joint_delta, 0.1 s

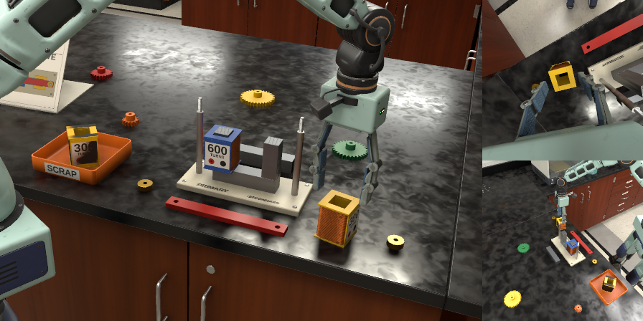R joints 24 44 6 80 -6 56 -32, 579 -202 103, 0 0 -100, -27 96 0, 74. Torso joints 441. Base. Camera -178 -747 649, 60 64 -48, 74 -67 5

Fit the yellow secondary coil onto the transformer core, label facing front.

R498518498508498473502500 B500500500
